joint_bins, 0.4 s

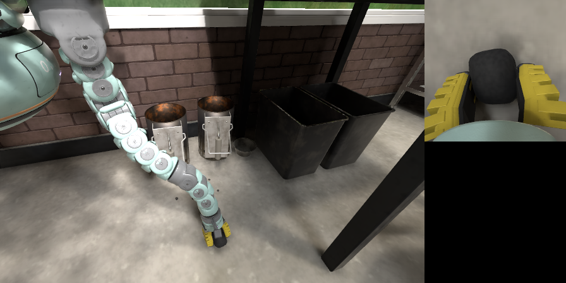R joints -16 3 20 9 30 -15 72, 515 -222 21, 16 -30 -94, -98 -15 -12, 43. Torso joints 13. Camera 378 -547 719, 25 76 -60, 95 -30 2

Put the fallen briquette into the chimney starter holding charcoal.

128 128 128 128 128 128 128 183 128
